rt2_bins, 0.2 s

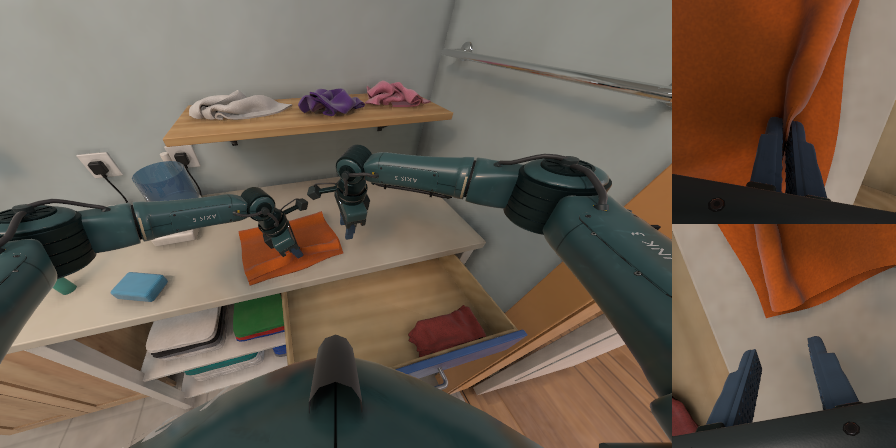R 552 -29 981, 15 4 -99, 95 26 15, 40. L 532 109 904, 13 -30 -94, -92 -38 0, 5. Base. Head 0 43. Camera 112 0 1405, 73 0 -68, 0 -100 0

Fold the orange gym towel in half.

0 128 128 128 128 128 128 163 128 128 129 127 130 128 248 128 128 128 128 128
